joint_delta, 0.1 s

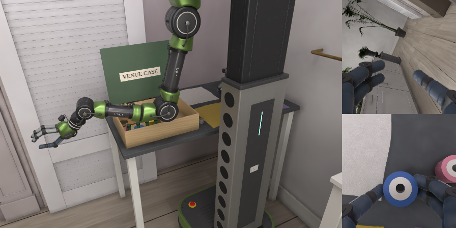R joints 27 -16 119 49 -100 57, 431 -267 48, 50 4 -87, 9 -100 0, 41, tips 0 -28 145, 12 29 147, -12 30 146. L joints 79 8 98 6 -65 19, 192 843 145, 3 98 -21, 31 -21 -93, 44, tips 0 31 146, 12 -30 147, -12 -30 147. Torso joints 629. Base. Camera -848 729 715, 80 -38 -46, -45 -89 -4

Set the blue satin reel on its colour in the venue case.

R429513537502490558486t500515496i500486497m500486497 L500500500500500500501t500500500i500499500m500499500 B500500500
